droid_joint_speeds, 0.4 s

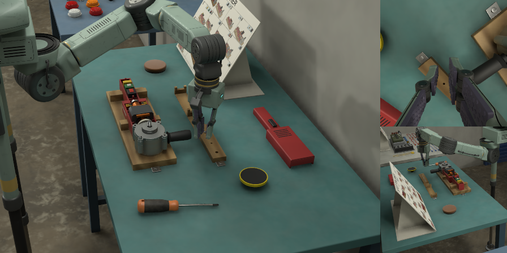R joints -20 112 83 101 67 93 48, 629 -268 101, 0 0 -100, -76 65 0, 16. Torso joints 620. Base. Camera 178 -1494 974, 26 79 -55, 95 -30 3

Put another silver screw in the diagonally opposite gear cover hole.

[-0.34, -0.11, 0.09, 0.06, 0.12, -0.09, -1.00, 0.87, 0.001, 0.000, 0.000, 0.000]
